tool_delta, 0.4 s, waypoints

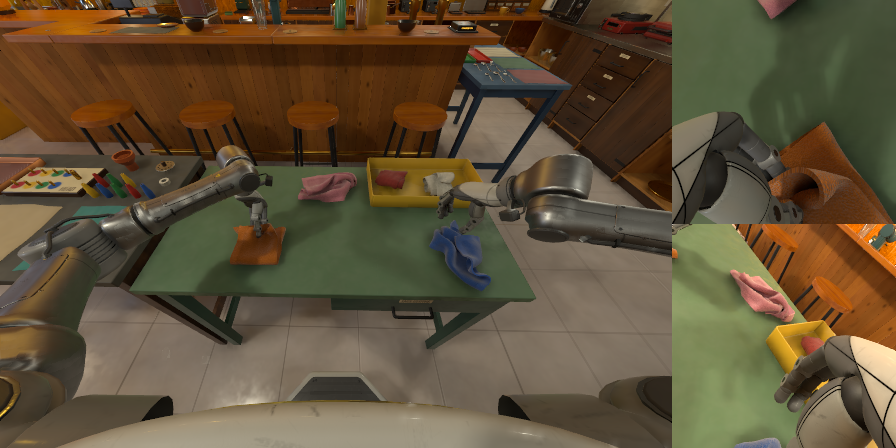R 312 454 388, 0 100 0, -50 0 86, 47, tips 13 19 134, 25 82 135, 7 83 135, -11 83 131. L -247 572 443, 0 76 -65, 1 -65 -76, 3, tips 17 -39 135, 24 -58 135, 7 -59 135, -11 -54 131. Base. Head 0 50. Camera 1415, 0 77 64, 100 0 0

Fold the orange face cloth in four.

R500500500500500500501t500501500m500499500 L500492499498500500497t502481493i499509496m500504499r500500500 B500500500
